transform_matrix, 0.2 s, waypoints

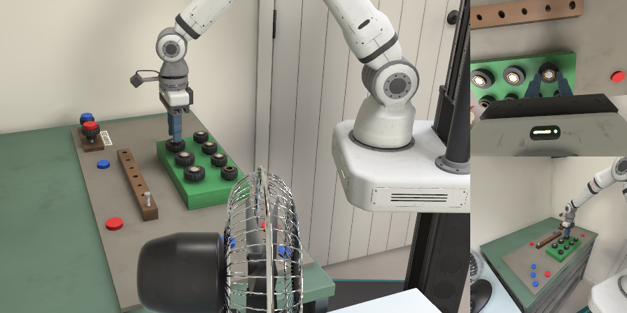R 583 42 97, 1 1 -100, 36 -93 0, 33. Camera 423 1285 658, 1 -89 -45, -100 -1 1
matrix: 0.933 0.359 0.009 0.583 0.359 -0.933 0.005 0.042 0.010 -0.002 -1.000 0.097; gripper: 0.033

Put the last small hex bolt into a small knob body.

matrix: 0.931 0.366 0.005 0.592 0.366 -0.931 0.002 0.107 0.006 0.000 -1.000 0.111; gripper: 0.025
